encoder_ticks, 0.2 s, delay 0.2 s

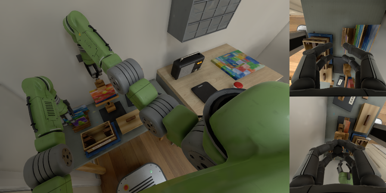R joints -16 62 32 16 125 146 -55, 661 -21 328, -5 5 -100, -97 -23 4, 0, tips 19 -5 145, 18 4 145, -18 4 145, -18 -5 145. L joints 0 6 73 29 119 148 -58, 552 201 180, -9 1 -100, 99 4 -9, 26, tips 19 20 146, 18 -21 147, -18 -21 147, -18 21 146. Torso joints 734. Base. Camera 100 -34 791, 52 -28 -81, -47 -88 0
1871,2755,2415,2227,3469,3714,1421,0,19,-5,145,18,4,145,-18,4,145,-18,-5,145,2048,2117,2875,2376,3404,3730,1388,26,19,20,146,18,-21,147,-18,-21,147,-18,21,146,734,0,0,2048

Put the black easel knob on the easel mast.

1871,2735,2419,2240,3472,3709,1425,0,19,19,130,18,-31,119,-18,-30,120,-18,31,120,2048,2117,2874,2376,3404,3730,1388,26,19,21,146,18,-21,147,-18,-21,146,-18,21,146,734,0,0,2048
